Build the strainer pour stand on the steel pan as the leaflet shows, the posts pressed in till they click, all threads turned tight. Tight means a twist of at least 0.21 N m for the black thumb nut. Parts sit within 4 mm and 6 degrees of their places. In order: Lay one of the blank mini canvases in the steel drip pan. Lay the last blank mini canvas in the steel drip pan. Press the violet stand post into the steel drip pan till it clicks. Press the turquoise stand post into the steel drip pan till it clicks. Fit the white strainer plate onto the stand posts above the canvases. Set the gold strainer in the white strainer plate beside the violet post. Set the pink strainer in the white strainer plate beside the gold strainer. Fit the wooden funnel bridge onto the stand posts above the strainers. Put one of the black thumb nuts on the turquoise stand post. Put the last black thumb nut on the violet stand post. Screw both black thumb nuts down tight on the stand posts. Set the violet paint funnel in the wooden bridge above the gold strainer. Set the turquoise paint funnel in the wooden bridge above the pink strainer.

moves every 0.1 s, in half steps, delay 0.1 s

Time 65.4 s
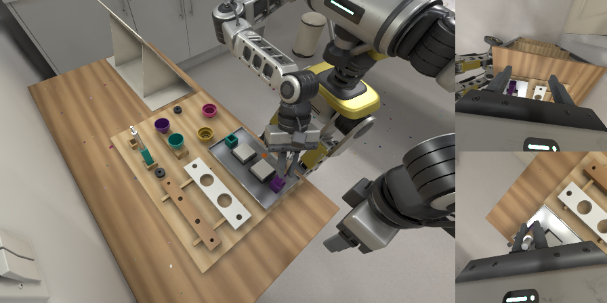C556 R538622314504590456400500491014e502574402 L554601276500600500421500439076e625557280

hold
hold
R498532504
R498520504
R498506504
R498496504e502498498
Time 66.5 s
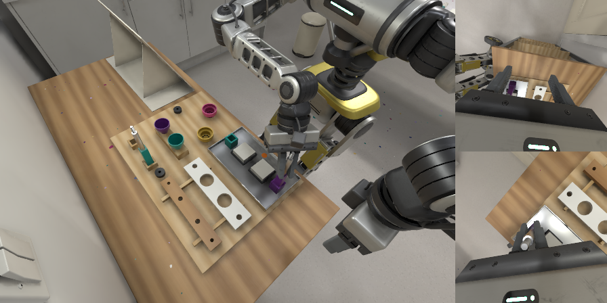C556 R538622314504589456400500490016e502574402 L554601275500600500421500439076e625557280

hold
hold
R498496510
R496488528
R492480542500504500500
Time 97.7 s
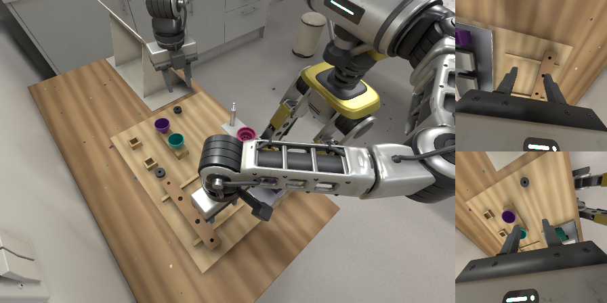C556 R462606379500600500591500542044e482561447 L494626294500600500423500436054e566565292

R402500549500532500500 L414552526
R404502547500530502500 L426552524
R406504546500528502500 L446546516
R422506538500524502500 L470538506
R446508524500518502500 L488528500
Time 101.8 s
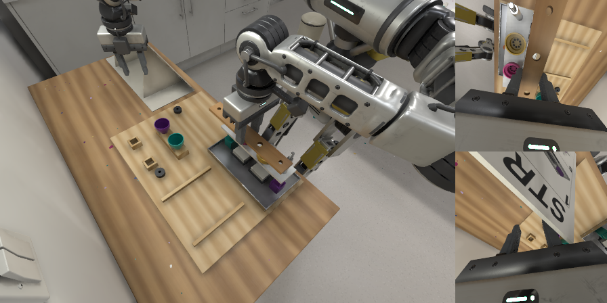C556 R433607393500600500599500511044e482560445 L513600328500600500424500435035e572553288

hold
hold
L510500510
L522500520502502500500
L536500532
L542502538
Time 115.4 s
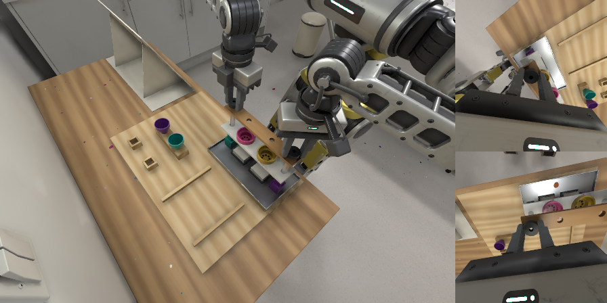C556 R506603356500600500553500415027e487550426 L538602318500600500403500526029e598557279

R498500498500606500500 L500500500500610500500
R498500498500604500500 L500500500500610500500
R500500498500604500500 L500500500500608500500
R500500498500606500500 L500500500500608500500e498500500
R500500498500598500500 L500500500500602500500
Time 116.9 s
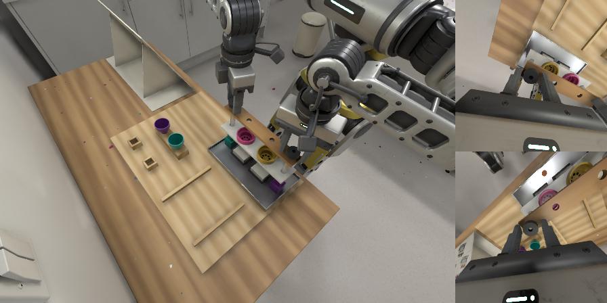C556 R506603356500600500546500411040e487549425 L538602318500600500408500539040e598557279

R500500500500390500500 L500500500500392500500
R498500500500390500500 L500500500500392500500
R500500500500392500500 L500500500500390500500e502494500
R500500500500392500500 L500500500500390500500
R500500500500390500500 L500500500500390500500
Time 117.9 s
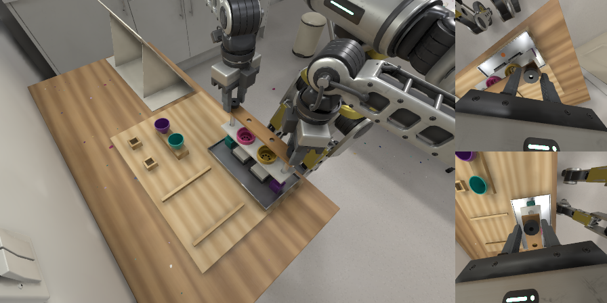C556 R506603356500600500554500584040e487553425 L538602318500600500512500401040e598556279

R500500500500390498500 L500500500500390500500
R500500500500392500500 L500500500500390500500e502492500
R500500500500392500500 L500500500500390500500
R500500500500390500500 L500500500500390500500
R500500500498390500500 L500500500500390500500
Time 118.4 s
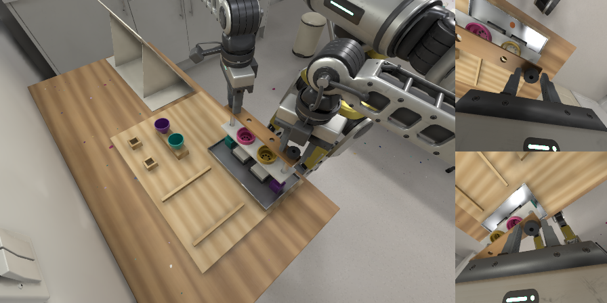C556 R506603356500600500455500589040e487555425 L538602318500600500592500461040e598555279

R500500500500390500500 L500500500500392500500
R500500500500390500500 L500500500500392500500e502494500
R500500498500398500500 L500500500500398500500
R500500500500438500500 L500500500500436500500
R500500500500486500484 L500502500500486500484
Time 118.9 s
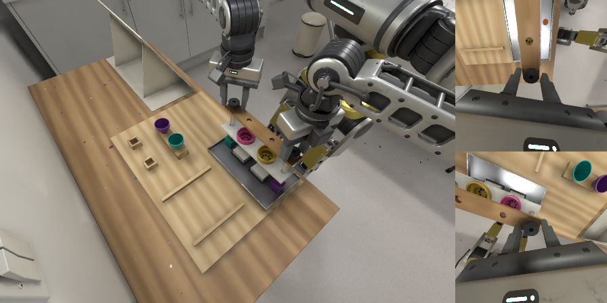C556 R506603356500600500401500512040e487555425 L538602318500600500584500554040e598554279

R500500500500542500500 L500502500500544500500
R500500500500588500500 L500500500500588500500
R500500500500608500500 L500500500500606500500e500498500
R500500500500610500495 L500500500500610500500
R500500500500610500500 L500500500500610500494
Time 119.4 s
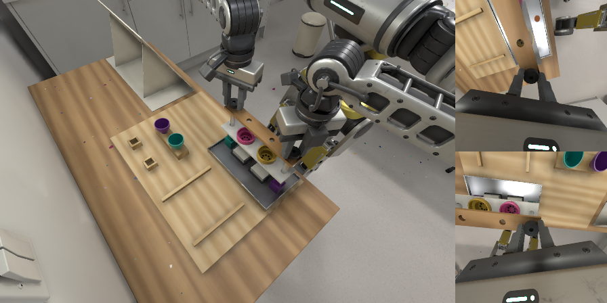C556 R506603356500600500427500568027e487555425 L538602318501600500600499495028e598555279

R500500500500610500500 L500500500500610500500
R502500500500610500500 L500500500502610500500
R502500500500610500500 L500500500502610500500e502498500
R502500498500610500500 L500500500500610500500
R500500498500610500500e500490502 L500500500500610500500
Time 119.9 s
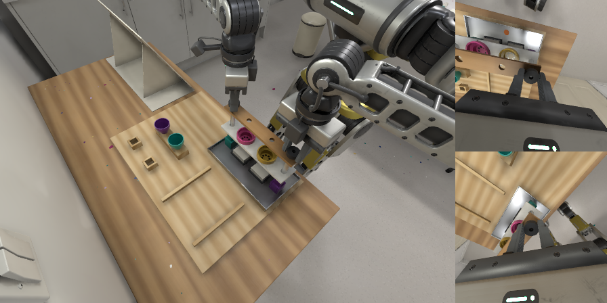C556 R506603356500600500522500598027e487554425 L538602318500600500546500411028e598555279

R500500498500608500500 L500500500502610500500
R500500498500608500500 L500498500502608500500
R500500498500610500500 L500498500500608500500
R500500498500610500500 L500498500500610500500
R500500498500610500500 L500498500502610500500e502498500
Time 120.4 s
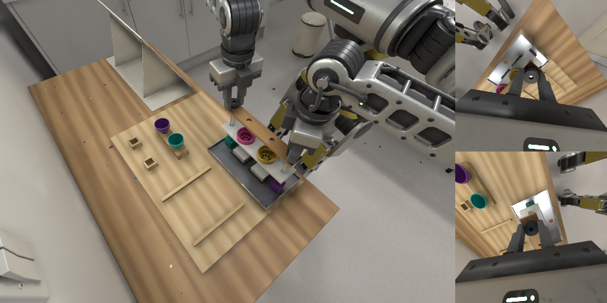C556 R506603356500600500595500530027e487552425 L538602318500600500446500416028e598557279

R500498498498604500500 L500498500502602500500
R500498498498564500500 L500498500500564500500
R500498498500522500500 L500498500500522500500
hold
hold
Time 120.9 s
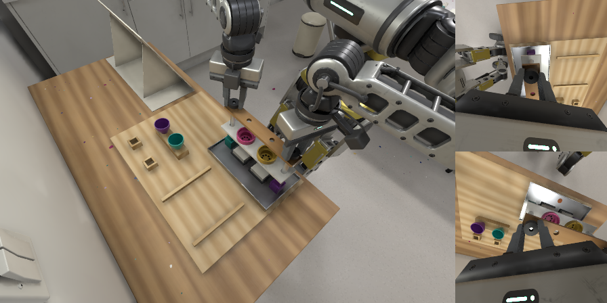C556 R506603356500600500596500471027e487552425 L538602318500600500408500461028e598557279

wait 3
L500496500
hold
hold
R500498498498546500500 L500496500500546500500
R500498498500592500500 L500496500500594500500
R500498498500608500500 L500496500500610500500e500498500
R498498498500610500500 L500496500502610500500
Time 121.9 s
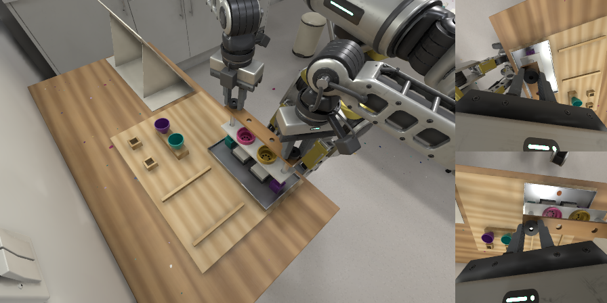C556 R506603356500600500574500432027e487551425 L538602318500600500400500505028e598557279

R498498498500610500500e502482500 L500496500502608500500
R498498498500610502500 L500496500500608500500
R498498498500610502500 L500496500500610500500
R498498498500610500500 L500496500500610500500
R498498498500610500500 L500496500500610500500e502496502
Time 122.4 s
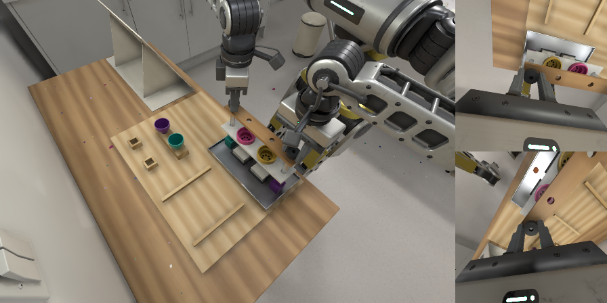C556 R506603356500600500478500402027e487548426 L538602318501600500454500589028e597559279

R498498500500602500500 L500496500500602500500
R498498500500562500500 L500496500500564500500
R500498500500514500513 L500496500500516500512
R500498500500458500500 L500496500500458500500
R500498500500412500500 L500498500500412500500
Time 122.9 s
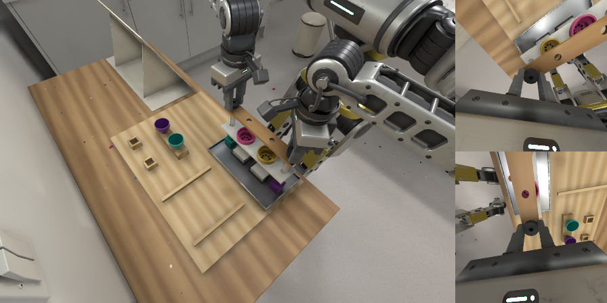C556 R506602356500600500432500426040e487547426 L538602318500600500505500600040e597558279

R500502500500394500500 L500502500500392500500
R500502500500392500500e500506498 L502500500500390500500e502494500
R500500500500390500500 L502500500500390500500
R500498500500390502500 L500500500500390500500
R500500500500390500500 L500500500500390500500
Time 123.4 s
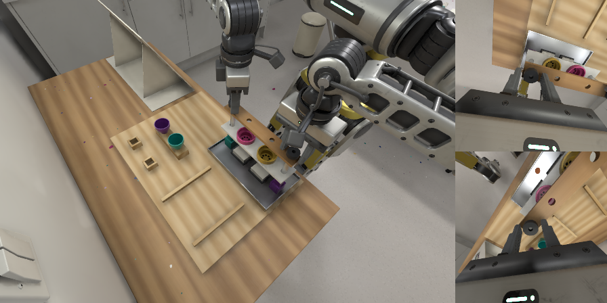C556 R506603356500600500526500403040e487549425 L538602318500600500418500557040e598558279

R500500500500390500500 L500500500500390500500e502494500
R500500500498390500500 L500500500500392500500
R500500500498390500500 L500500500500392498500
R498500500500390500500 L500502500500390498500
R500500500500392500500 L500500500500390500500e502494500
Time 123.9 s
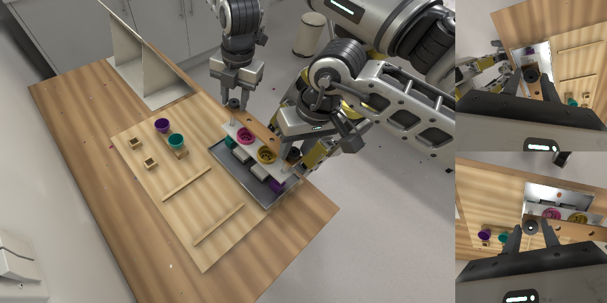C556 R506603356500600500597500475040e487551425 L538602318500600500409500458040e598557279

R502500500500392500500 L500500500500390500500
R500500500500390500500 L500500500500390500500
R500500500500390500500 L500500500500390500500
R500500500500390500500 L500498500500392500500e502494500
R500500500500390500500 L500500500500392500500
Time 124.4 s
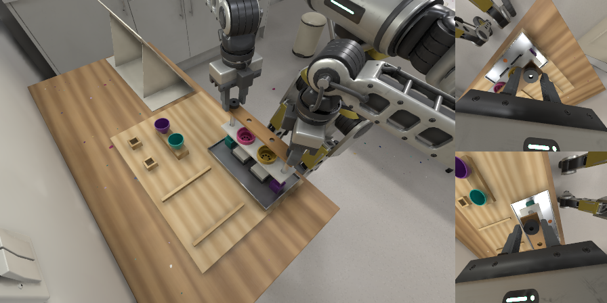C556 R506603356500600500571500571040e487552425 L538602318500600500491500400040e598556279

R500500500498390500500 L500500500500390500500
R500500500498390500500 L500500500500390498500
R500500500500392500500 L500500500500390500500e502494500
R500500500500392500500 L500500502500390500500
R500500500500390500500 L502500500500390500500
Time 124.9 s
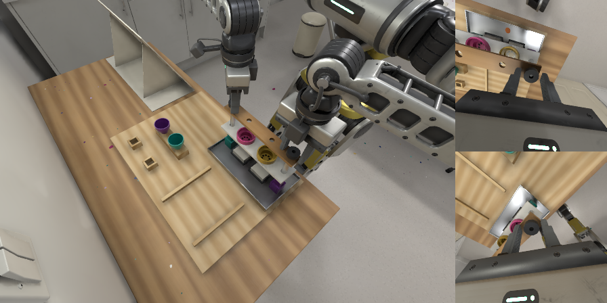C556 R506603356500600500474500597040e487554425 L538602318500600500582500443040e598555279

R500500500500390500500 L500500500498390500500
R500500500500390500500 L500500500500390500500e502494500
R500500500500390502500 L500500500500392500500
R500500500500398502500 L500500500500398500500
R500502500500438500500 L500500500500436500500
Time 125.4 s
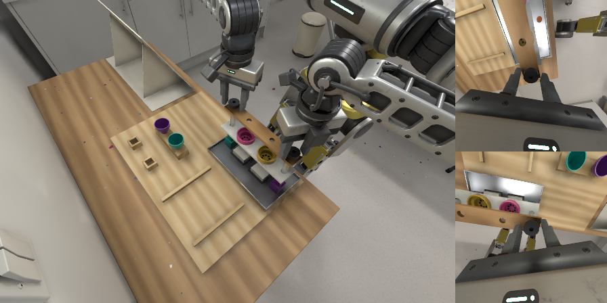C556 R506603356500600500404500527040e487555425 L538602318500600500591500541040e598554279

R500502500500486500484 L500502500500486500484
R500500500500542500500 L500502500500544500500
R500500500500588500500 L500500500500588500500e500498500
R500500500500608500500 L500500500500606500500
R500500500500610500500 L500500500500610500496
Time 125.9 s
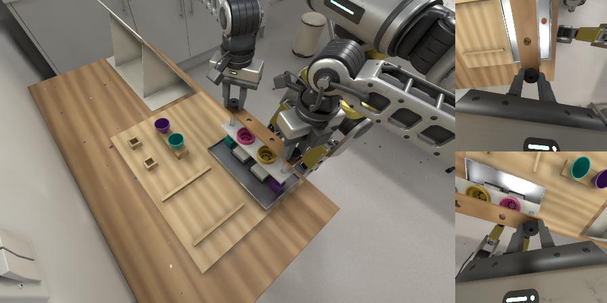C556 R506603356500600500414500551028e487555425 L538602318500600500599500517027e598555279

R500500500500610498495 L500500500500610500500
R500500500500610498500 L500500500500610500500e502496500
R500500500500610500500 L500500500500610500500
R502500500500610500500 L500500500502610500500
R502500498500610500500 L500500500502610500500
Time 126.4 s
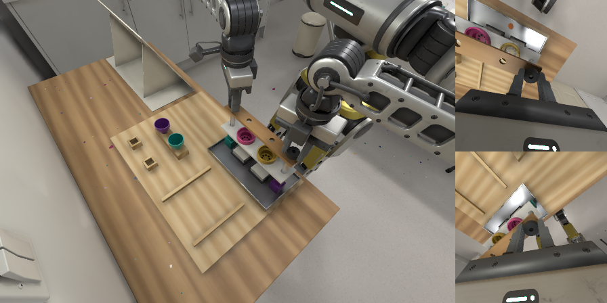C556 R506603356500600500501500600028e487555425 L538602318500600500563500423027e598555279

R500500498500608500500 L500500500500610500500
R500500498500608500500e500488502 L500500500500610500500
R500500498500610500500 L500500500500610500500
R500500498500610500500 L500500500500610500500
R500500498500610500500 L500500500500610500500e500500500
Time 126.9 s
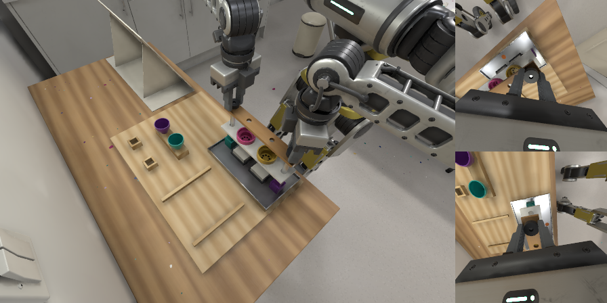C556 R506603356500600500587500549028e487552425 L538602318500600500465500406027e598557279

R500498498500610500500 L500500500500610500500
R500498498500610500500 L500500500500610500500
R500498496498610500500 L500500500500610500500
R500498496498610500500 L500498500500610500500e498498502
R498498498500610500500 L500498500500610500500
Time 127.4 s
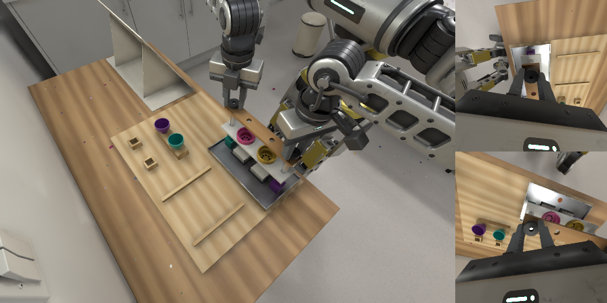C556 R506603356500600500586500450028e487551426 L538602318500600500401500484027e598557279

R498498498500610500500 L500498500502608500500
R498498498500610500500 L500498500500608500500
R498498498500610502500 L500498500500610500500e500500500
R498498498500610502500 L500498500500610500500
R498498498500610500500 L500498500500610500500
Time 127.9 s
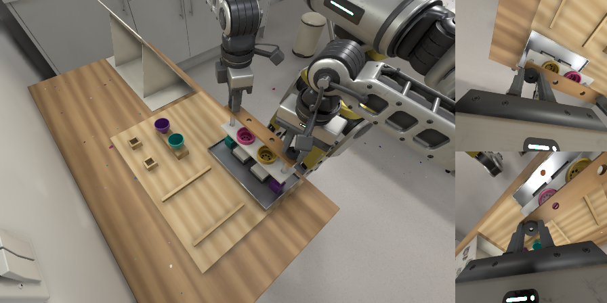C556 R506603356500600500500500400028e487549426 L538602318500600500436500577027e598558279

R498498498500610500500 L500498500500610500500
R498498500500604500500 L500498500500602500500e496498500
R498498500500564500500 L500498500500564500500
R498498500500522500500
hold
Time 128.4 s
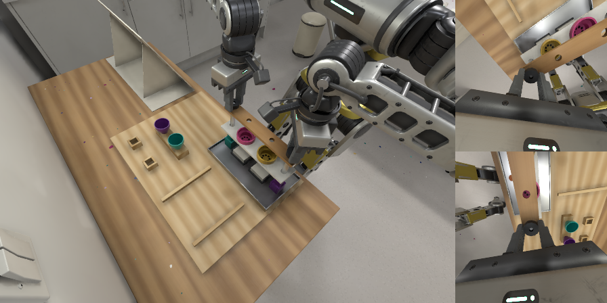C556 R506603356500600500428500431028e487548426 L538602318500600500511500599027e598558279

L500498500500500500500
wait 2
R498498500500454500512 L500498500500454500513
R498498500500406500500 L500498500500408500500
R500498500500390500500e500502500 L500500500500392498500e500494500
R502502500500390500500 L500500500500390498500
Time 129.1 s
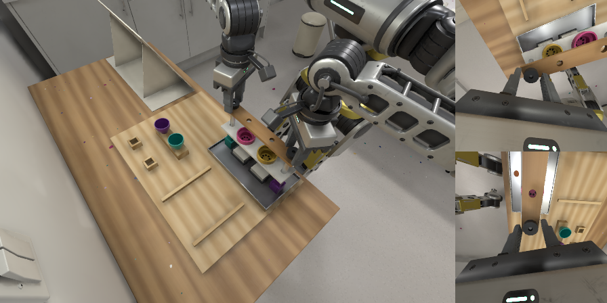C556 R505603356500600500465500406040e487549426 L538602318500600500468500595040e598558279

R502500500500390500500 L500500500500390500500
R500500500500390500500 L500500500498390500500
R500500500500390500500 L500500500498390500500
R500500500500390500500 L500500500500390500500e502494500
R500500500498392500500 L500500500500392500500
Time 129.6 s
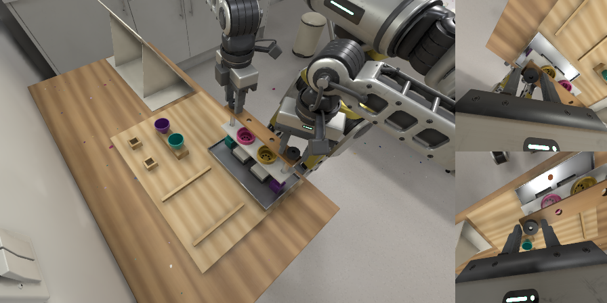C556 R506603356500600500563500423040e487550425 L538602318500600500402500519040e598557279

R500500500498392500500 L500500500500392500500
R500502500500390500500 L500500500500390500500
R500500500500390500500 L500500500500390500500e502492502
R500500500500390500500 L500500500500390500500
R500498500500390500500 L500500500500390500500
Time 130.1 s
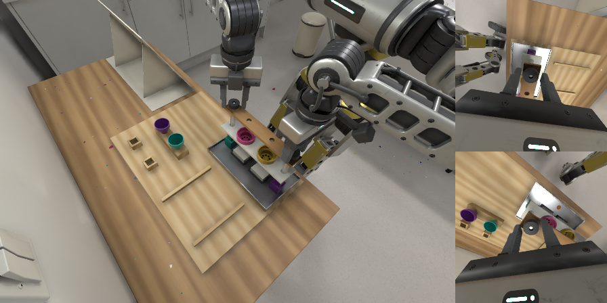C556 R506603356501600500599499516040e487553425 L538602318500600500434500425040e598556279

R500498500500390500500 L500500500500390500500
R500500500498392500500 L500500500500390500500
R500502500498392500500 L500500500500392500500e502490500
R500502500500390500500 L500500500500392500500
R500500500500390500500 L500500500500390500500
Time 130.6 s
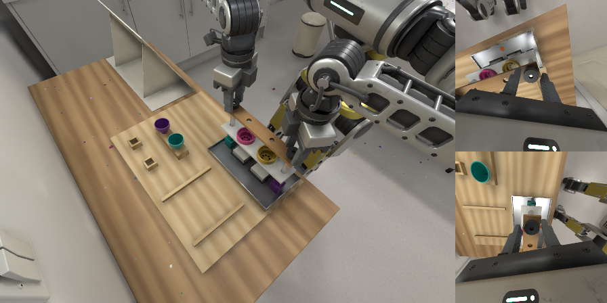C556 R506603356500600500536500593040e487554425 L538602318500600500532500405040e598555279

R500500500500390500500 L500500500500390500500
R500500500500390500500 L500500500500390500500
R500500500500390500500 L500500500500390500500
R500500500500390500500 L500500500500390500500e502490500
R500500500500392500500 L500500500500390500500
